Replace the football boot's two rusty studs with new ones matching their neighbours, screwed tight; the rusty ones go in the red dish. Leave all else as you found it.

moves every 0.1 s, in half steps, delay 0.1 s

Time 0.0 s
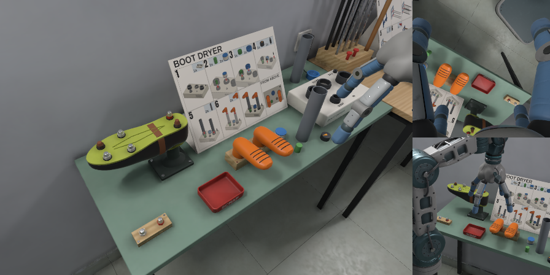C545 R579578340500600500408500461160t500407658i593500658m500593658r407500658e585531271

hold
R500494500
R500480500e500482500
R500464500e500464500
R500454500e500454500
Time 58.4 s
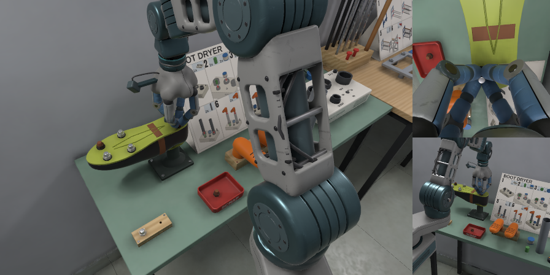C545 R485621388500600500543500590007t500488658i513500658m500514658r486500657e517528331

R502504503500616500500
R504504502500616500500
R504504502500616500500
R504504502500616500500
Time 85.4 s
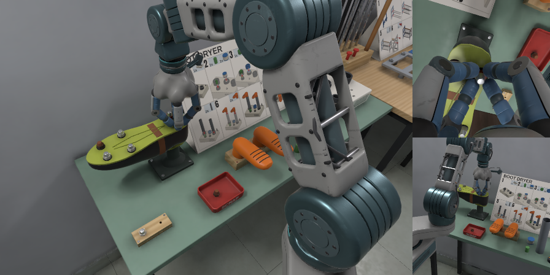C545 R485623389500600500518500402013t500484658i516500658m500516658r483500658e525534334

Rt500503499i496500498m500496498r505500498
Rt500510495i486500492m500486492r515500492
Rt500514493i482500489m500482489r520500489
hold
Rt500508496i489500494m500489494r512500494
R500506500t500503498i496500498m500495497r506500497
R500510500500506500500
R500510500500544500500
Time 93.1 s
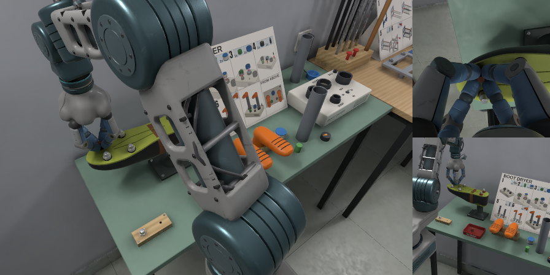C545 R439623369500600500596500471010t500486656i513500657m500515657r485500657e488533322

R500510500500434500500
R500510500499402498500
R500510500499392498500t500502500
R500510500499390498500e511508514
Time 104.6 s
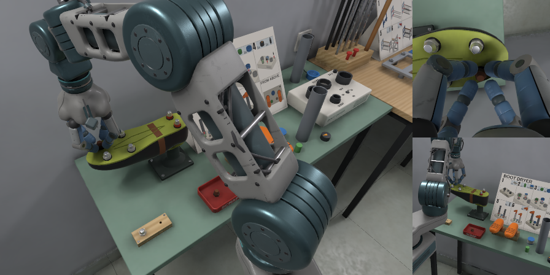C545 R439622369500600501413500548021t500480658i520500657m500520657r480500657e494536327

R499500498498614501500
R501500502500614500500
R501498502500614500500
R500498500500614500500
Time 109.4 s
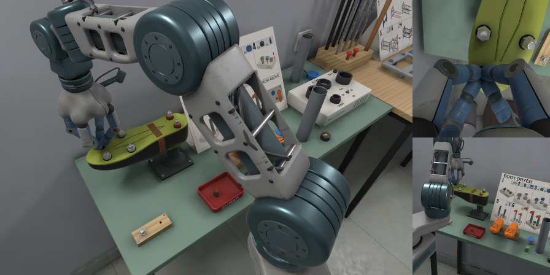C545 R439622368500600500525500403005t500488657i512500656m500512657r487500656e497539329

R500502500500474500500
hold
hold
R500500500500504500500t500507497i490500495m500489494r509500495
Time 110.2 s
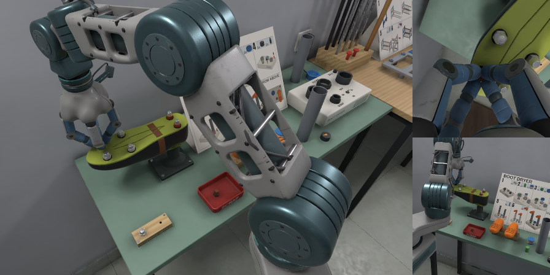C545 R439622368500600500534500406009t500486657i514500657m500514657r485500657e497539329

R500502500500594500500
R500500500500610500500e502498499
R500498500500614500500t500498500m500502500
R500498500500614500500i501500501r499500501
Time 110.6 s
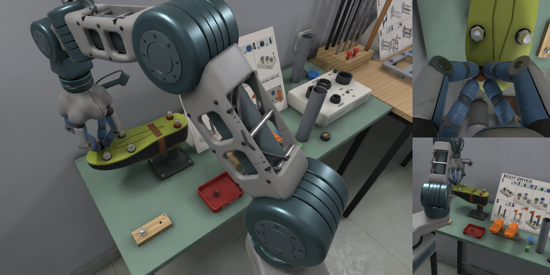C545 R439622368500600500471500404017t500482657i518500657m500518657r482500657e496539328

R499500498500614500500i501500501m500501500
R500500500500614500500
R501500502500614500500i501500500
R501500502500614500500
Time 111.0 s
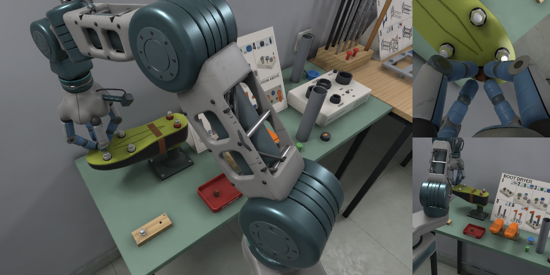C545 R439622369500600500405500467019t500481657i519500658m500519657r481500657e495537327

R499500498500614500500
R500500500500614500500e497498500
R500500500500614500500
R500500500500614500500
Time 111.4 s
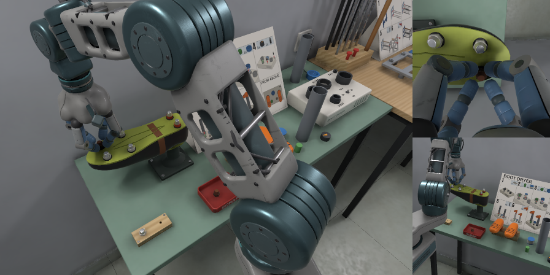C545 R439622369500600500412500548019t500481657i519500657m500519657r481500658e494536327

R500500500500614500500
R500500500500614500500
R502500499498614501500
R500498500500614500500
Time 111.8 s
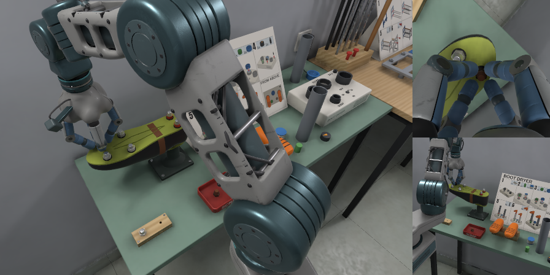C545 R439622368500600500467500594019t500481657i519500657m500519657r481500658e493534326

R500500500500614500500
R500500500500614500500
R500500500500614500500
R500500500500614500500e496498495
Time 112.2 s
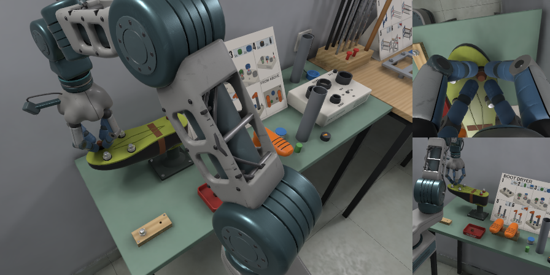C545 R439622368500600500557500582019t500481657i519500657m500519657r481500658e491533324

R500500500500614500500
R501498502500614500500
R500498500502614499500
R499500498502614499500
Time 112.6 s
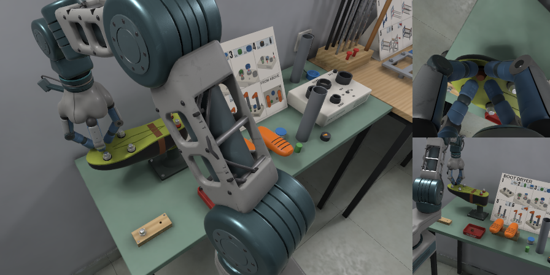C545 R439622368500600500599500513019t500481657i519500657m500519657r481500658e490533323

R500502500500606500500
R501500502500568500500
hold
hold
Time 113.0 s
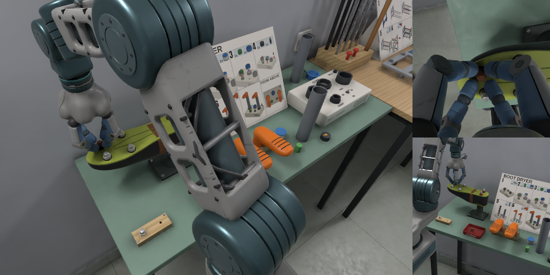C545 R439622369500600500593500463019t500481657i519500657m500519657r481500658e488532322

hold
R499500498500496500500t500505500i495500500m500495500r505500500
R499500498500492500500
R499500498500486500500t500505500i495500500r505500500
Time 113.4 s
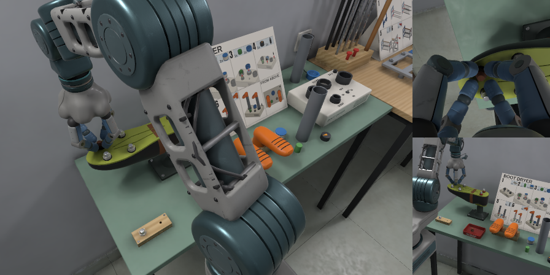C545 R439622368500600500594500465013t500484657i516500658m500516657r484500658e488532322

R500500500500474500500t500505500i495500500m500495500r505500500
R500500500500440500500t500505500i500500499m500495500r505500500
R500500500500406500500t500502499i496500498m500497498r503500498e513504510
R500502500500388500500t500504497i491500495m500492495r508500495
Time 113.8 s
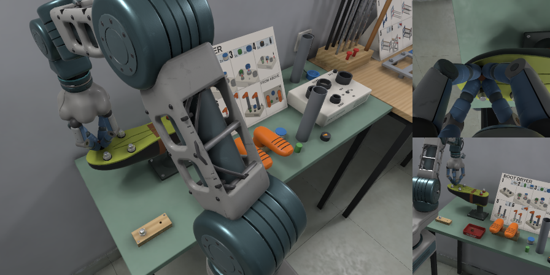C545 R439621368500600500600500496008t500487658i515500658m500514659r486500659e489533323

R503502500500386500500
R500500500498386501500i493500497
R500500500498386501500r506500497
R501500502500386500500
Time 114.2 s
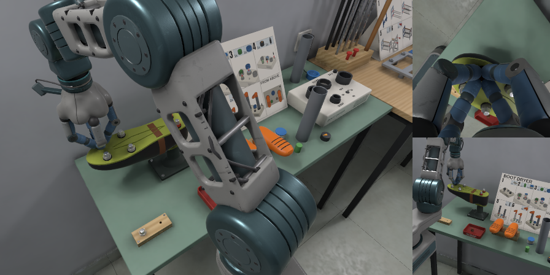C545 R439622368500600500570500571007t500487657i513500657m500513657r487500657e491534324

R500500500500386500500i494500497
R500500500500386500500
R500500500500386500500
R500500500500386500500
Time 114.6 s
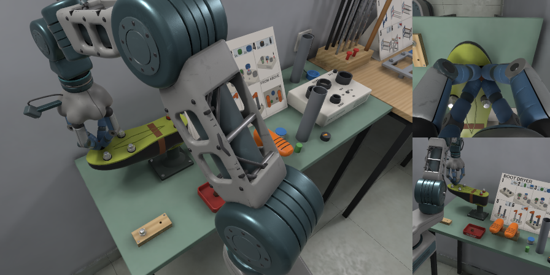C545 R439622368500600500494500600007t500487657i513500657m500513657r487500657e493534325

R500500500500386500500
R500500500500386500500
R500500500499386498500e507512510
R500502500499386498500
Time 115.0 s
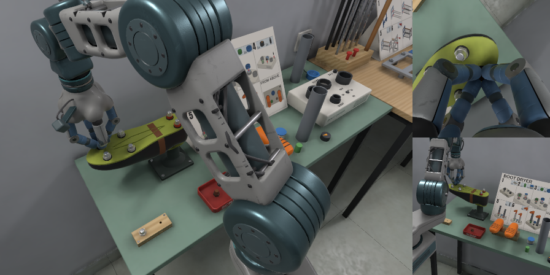C545 R439622368500600500416500554007t500487657i513500657m500513657r487500657e494536327

R499502498500386500500
R499500498500386500500
R499500498500384500500
R500502500500386500500
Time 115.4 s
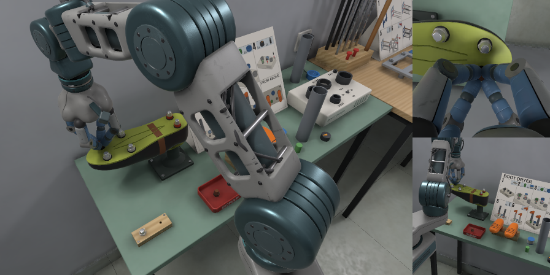C545 R439622368500600500401500484007t500487657i513500657m500513657r487500657e495537328

R499502498500386500500
R499502498500386500500
R500500500500386500500
R502502499500386500500
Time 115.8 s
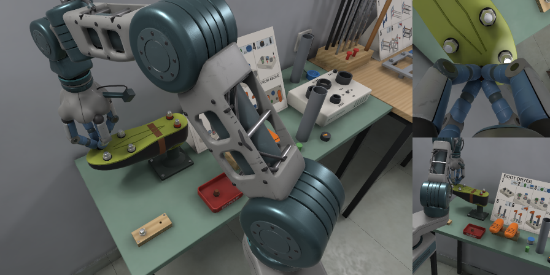C545 R439621368500600500454500411007t500487657i513500657m500513657r487500657e496538328

R502502499500386500500
R502502499500386500500
R502502499500394500500t500504498i495500498e506512505
R502502499500432500500
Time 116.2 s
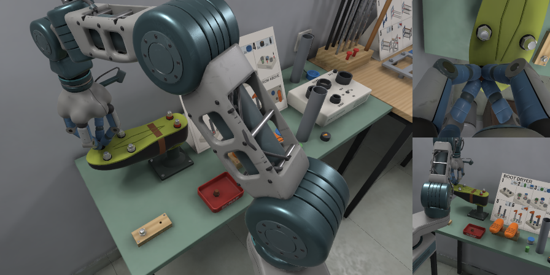C545 R439622368500600500533500406007t500487657i513500657m500513657r487500657e497539329

R502502499500474500500
hold
hold
R502502499500504500500t500503498i496500498m500495497r505500497
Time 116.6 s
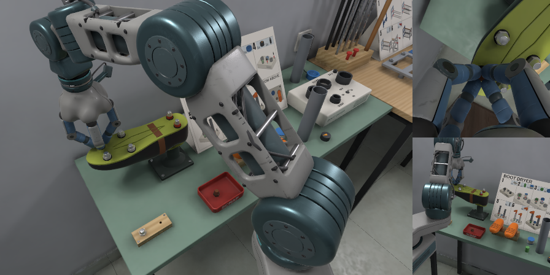C545 R439621368500600500545500410007t500487657i513500657m500513657r487500657e497540329

R502500499500508500500t500501499i499500499m500498499r502500499
R502500499500516500500t500499500i501500500m500501500r499500500
R500500500499528498500t500497500i503500500m500503500r497500500
R500500500499562498500t500495500i505500500m500505500r495500500
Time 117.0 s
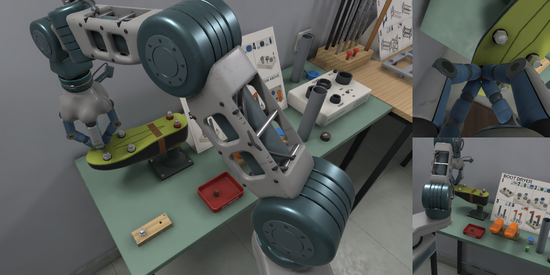C545 R439621368500600500534500406010t500485657i515500657m500514657r486500657e497540329

R500502500500596500500m500504500
R500500500500612500500
R500498500500614500500r498500500
R500500500500614500500t500499500m500501500
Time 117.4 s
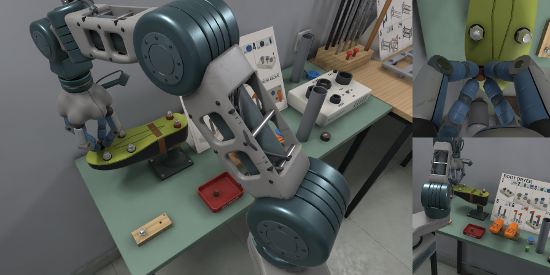C545 R439622368500600500460500408018t500481657i519500657m500518657r482500657e496538328

R500500500500614500500
R500500500500614500500
R500500500500614500500e499498498
R500500500500614500500
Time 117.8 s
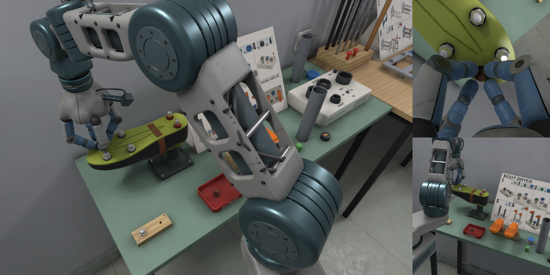C545 R439622368500600500405500468019t500481657i519500657m500519657r481500657e495537327

R501498502500614500500
R500500500500614500500
R500500500500614500500
R500500500500614500500
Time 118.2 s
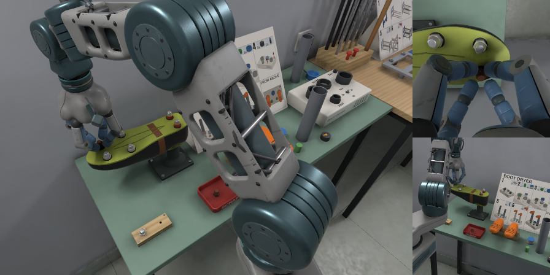C545 R439622368500600500413500549019t500481657i519500657m500519657r481500657e494536326

R500500500500614500500
R500500500500614500500
R500498500500614500500
R500500500500614500500e497498500
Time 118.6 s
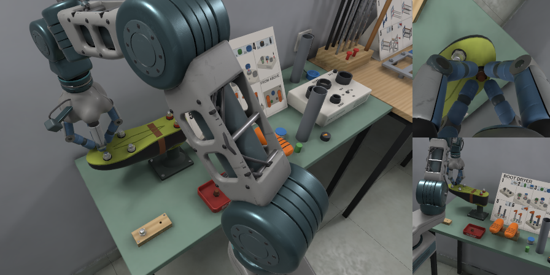C545 R439622368500600500467500595019t500481657i519500657m500519657r481500657e493534325

R500500500500614500500
R501500502500614500500
R500500500501612502500
R499500498501612502500
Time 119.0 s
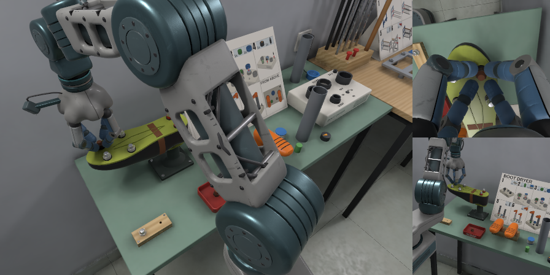C545 R439622368500600500557500582019t500481657i519500657m500519657r481500657e492534324

R502500499500614500500
R500498500500614500500
R500500500500614500500
R500500500500614500500
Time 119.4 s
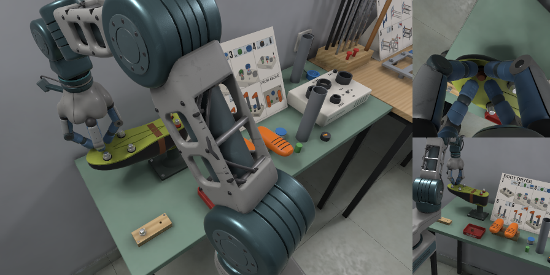C545 R439621368500600500597500524019t500481657i519500657m500519657r481500657e490533323

R500500500500606500500
R500500500500568500500
R500500500500526500500
hold
